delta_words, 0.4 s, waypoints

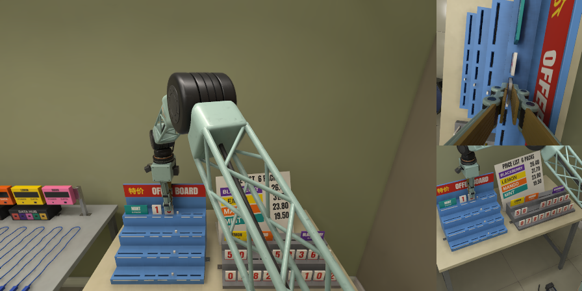R -239 598 799, 0 100 0, 0 0 100, 8. Base. Camera 858, 0 34 94, 100 0 0

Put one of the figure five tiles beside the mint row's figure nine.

R up 9 tipaway 0 open 10 B500500500
